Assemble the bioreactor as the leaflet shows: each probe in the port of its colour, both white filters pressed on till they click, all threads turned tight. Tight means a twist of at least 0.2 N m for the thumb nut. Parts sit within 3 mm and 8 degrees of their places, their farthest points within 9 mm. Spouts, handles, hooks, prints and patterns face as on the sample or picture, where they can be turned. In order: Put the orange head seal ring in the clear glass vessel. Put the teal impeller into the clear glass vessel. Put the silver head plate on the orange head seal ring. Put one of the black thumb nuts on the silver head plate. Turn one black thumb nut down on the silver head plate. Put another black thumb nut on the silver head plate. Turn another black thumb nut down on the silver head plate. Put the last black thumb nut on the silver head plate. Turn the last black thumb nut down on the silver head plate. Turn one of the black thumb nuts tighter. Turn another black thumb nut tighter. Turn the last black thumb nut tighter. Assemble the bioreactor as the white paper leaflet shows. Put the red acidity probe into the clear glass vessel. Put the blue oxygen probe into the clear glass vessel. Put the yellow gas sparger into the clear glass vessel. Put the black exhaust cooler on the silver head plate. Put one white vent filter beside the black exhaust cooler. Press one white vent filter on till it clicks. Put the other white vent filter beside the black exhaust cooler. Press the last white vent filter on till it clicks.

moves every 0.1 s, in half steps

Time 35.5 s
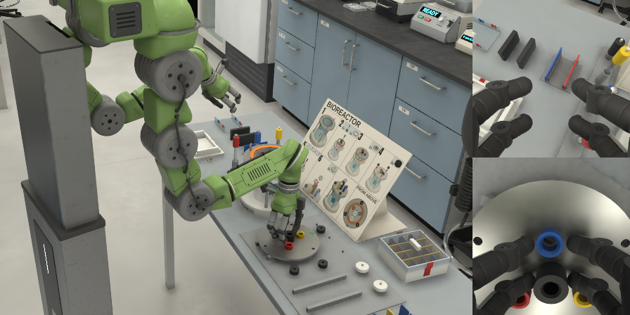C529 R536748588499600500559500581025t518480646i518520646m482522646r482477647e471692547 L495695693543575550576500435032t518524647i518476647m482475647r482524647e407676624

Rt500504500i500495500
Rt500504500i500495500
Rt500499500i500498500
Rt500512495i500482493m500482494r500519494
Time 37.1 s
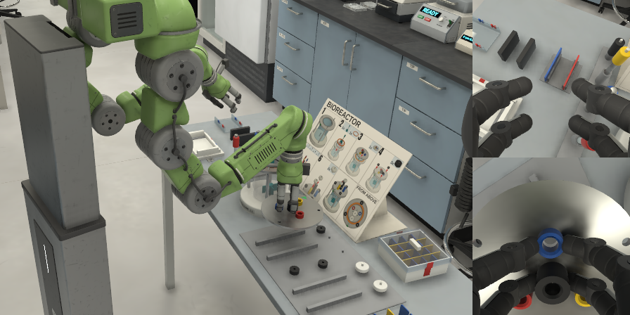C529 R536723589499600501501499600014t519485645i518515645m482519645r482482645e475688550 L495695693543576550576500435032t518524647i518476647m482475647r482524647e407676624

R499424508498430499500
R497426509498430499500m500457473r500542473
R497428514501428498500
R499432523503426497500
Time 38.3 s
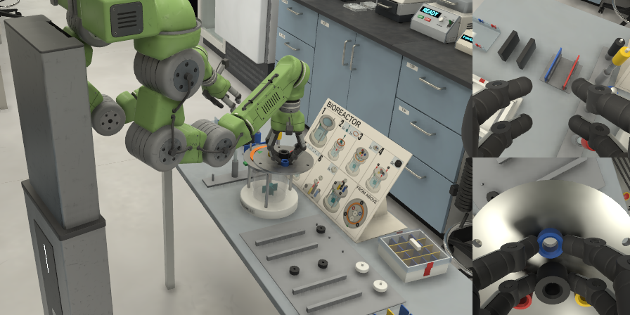C529 R535700614499600499400499494014t519485645i518515645m482519645r482482645e483664562 L495695693543576550576500435032t518524647i518476647m482475647r482524647e407676624

R492492573503426499500e515484541
R492490573503426499500e515484543
R492492571504426499500e517482544
R494490568504430501500e515480541
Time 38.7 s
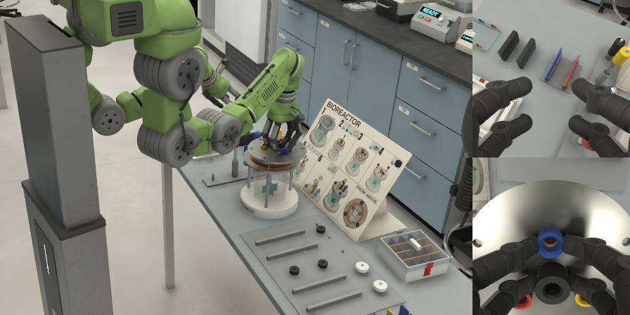C529 R533700630500600499418499443014t519485645i518515645m482519645r482482645e486660572 L495695693543576550576500435032t518524647i518476647m482475647r482524647e407676624

R494492559502438501500e512480538
R495494545503452499500
R496496530504466499500
R497496516504482501500
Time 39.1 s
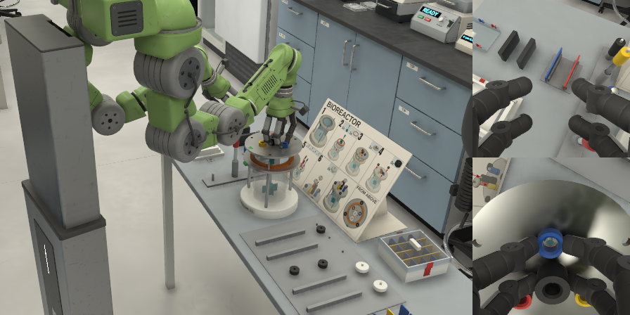C529 R533701639500600499440500420014t519485645i518515645m482519645r482482645e488658578 L495695693543576550576500435032t518524647i518476647m482475647r482524647e407676624

R498492506502494501500
hold
hold
R497492497502500501500t500531482m500457472
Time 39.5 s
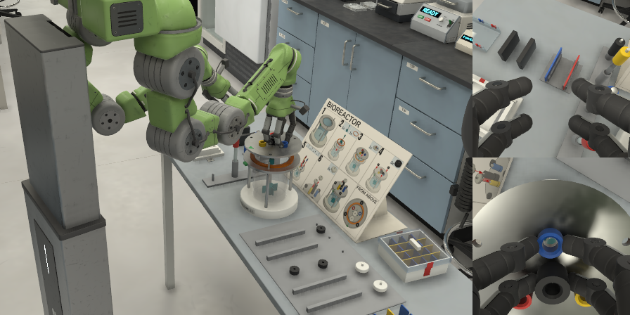C529 R533701639501600499441500419014t519485645i518515645m482519645r482482645e488658579 L495695693543576550576500435032t518524647i518476647m482475647r482524647e407676624

hold
R499492497504500501500
R499496497503502503500
R499502497
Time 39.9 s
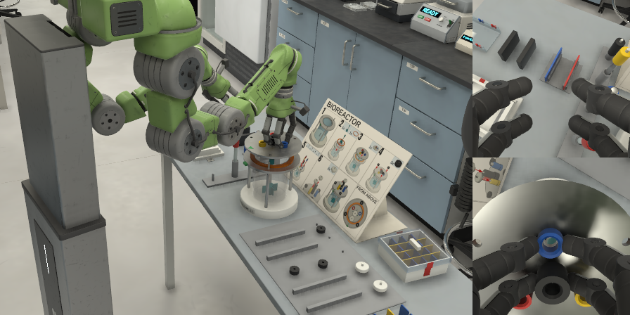C529 R533701639499600500441500420014t519485645i518515645m482519645r482482645e488659579 L495695693543576550576500435032t518524647i518476647m482475647r482524647e407676624

R499506497502502505500
R499504497
R499502497
R499502497501502503500
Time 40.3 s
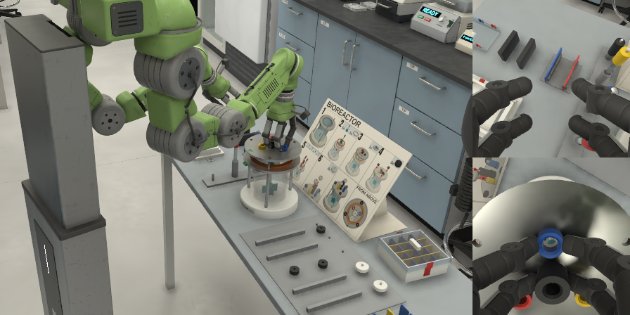C529 R533704639498600501440499420014t519485645i518515645m482519645r482482645e489660578 L495695693543576550576500435032t518524647i518476647m482475647r482524647e407676624

R499502497
R499502497
R498502499
R498502499
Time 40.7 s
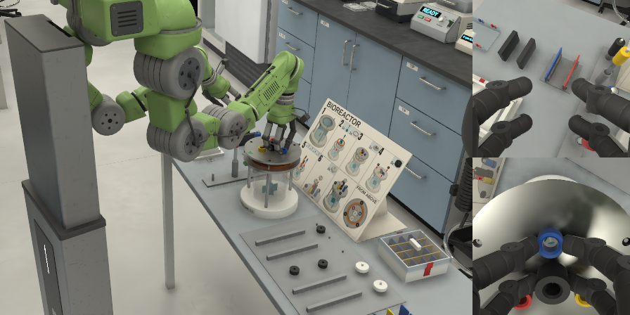C529 R533706639497600501439499420014t519485645i518515645m482519645r482482645e489661578 L495695693543576550576500435032t518524647i518476647m482475647r482524647e407676624

R499502497
R499504497
R499504497
R498502499
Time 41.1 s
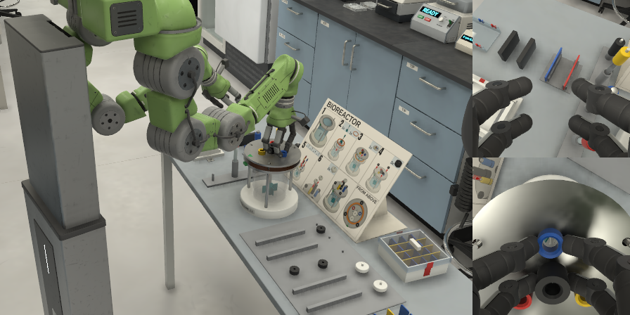C529 R533709639497600501439499420014t519485645i518515645m482519645r482482645e489662578 L495695693543576550576500435032t518524647i518476647m482475647r482524647e407676624

R499502497
R499502497
R499502497
R498502499
